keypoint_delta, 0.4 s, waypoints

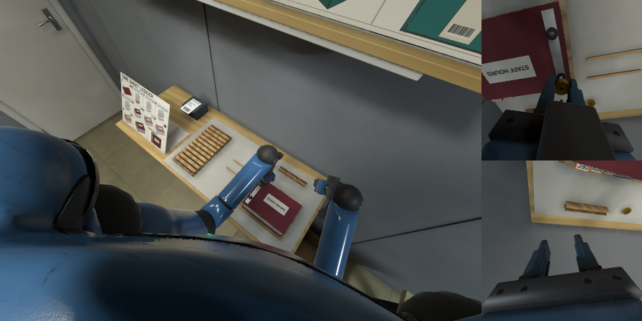R 331 679 283, 16 84 52, -96 0 28, 44. L 93 756 332, 0 100 0, -51 0 86, 25. Base. Head 17 60. Camera 887, 0 86 50, 100 0 0

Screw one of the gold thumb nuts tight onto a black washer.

R500500500 L500511500513499478488499521 B500500500
